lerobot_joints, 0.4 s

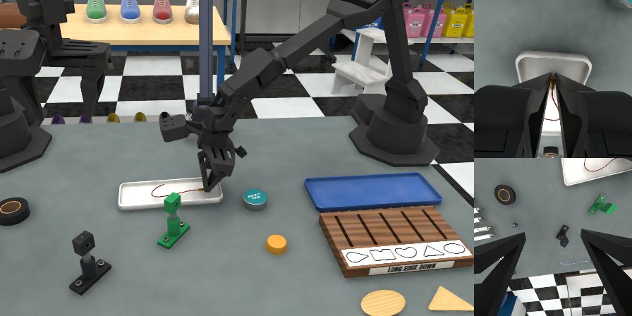R joints 41 5 82 -1 92 45, 353 -218 234, 1 0 -100, 6 100 0, 66. L joints 68 30 88 4 50 -18, 243 -8 18, 3 -22 -97, 99 11 1, 5. Camera 900 -33 514, -83 11 -54, 10 99 5
{"right_j1.pos": 41.0, "right_j2.pos": 4.8, "right_j3.pos": 82.1, "right_j4.pos": -0.5, "right_j5.pos": 92.4, "right_j6.pos": 44.5, "right_grip.pos": 100, "left_j1.pos": 67.8, "left_j2.pos": 30.2, "left_j3.pos": 87.8, "left_j4.pos": 4.0, "left_j5.pos": 49.5, "left_j6.pos": -18.1, "left_grip.pos": 7}

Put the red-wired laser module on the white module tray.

{"right_j1.pos": 41.0, "right_j2.pos": 4.8, "right_j3.pos": 82.1, "right_j4.pos": -0.5, "right_j5.pos": 92.4, "right_j6.pos": 44.5, "right_grip.pos": 100, "left_j1.pos": 67.7, "left_j2.pos": 30.2, "left_j3.pos": 87.8, "left_j4.pos": 4.2, "left_j5.pos": 49.5, "left_j6.pos": -18.4, "left_grip.pos": 30}
